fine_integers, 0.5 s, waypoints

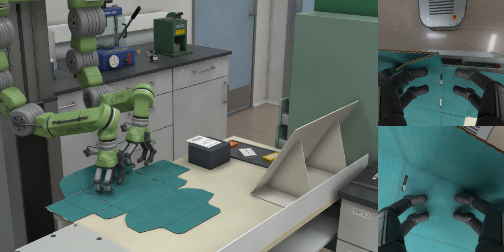R 462 -41 821, 1 1 -100, -41 91 0, 46, tips 18 -31 131, 18 31 130, -18 31 131, -18 -31 130. L 430 106 847, 0 -17 -99, 1 99 -17, 46, tips 18 32 131, 18 -31 131, -18 -31 131, -18 31 130. Base. Camera 1729 -1087 1607, -62 71 -33, 75 66 0
46188,-4119,82069,-6604,30617,109,4569,1845,-3082,13062,1842,3087,13039,-1842,3086,13066,-1842,-3070,13049,42991,10605,84745,200,31264,-2672,4623,1843,3154,13094,1842,-3069,13061,-1842,-3052,13069,-1842,3089,13042,0,0,0

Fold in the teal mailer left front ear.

46113,-4224,81220,-6664,30674,81,4846,1843,-3184,13160,1842,3201,13237,-1842,3249,13176,-1842,-3277,13251,43343,10701,87282,206,31273,-2743,4808,1842,3148,13042,1842,-3179,13071,-1842,-3145,13063,-1842,3072,13034,7,-1,0
